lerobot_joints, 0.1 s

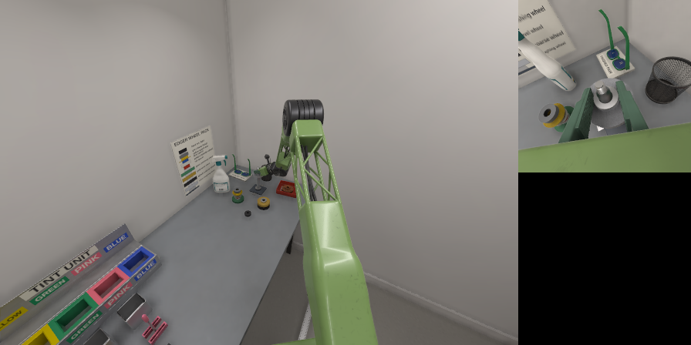R joints 4 54 95 116 41 32, 1085 68 163, 68 54 -50, 62 -78 0, 37. Torso joints 728. Head -7 33. Camera 28 184 851, 83 -10 -55, -12 -99 0
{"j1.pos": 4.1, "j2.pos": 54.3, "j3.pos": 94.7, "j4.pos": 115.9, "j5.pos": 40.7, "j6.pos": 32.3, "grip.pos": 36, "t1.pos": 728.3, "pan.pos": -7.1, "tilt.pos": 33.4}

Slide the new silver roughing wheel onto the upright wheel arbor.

{"j1.pos": 4.1, "j2.pos": 57.5, "j3.pos": 94.5, "j4.pos": 119.0, "j5.pos": 42.2, "j6.pos": 28.2, "grip.pos": 27, "t1.pos": 728.3, "pan.pos": -7.0, "tilt.pos": 33.4}
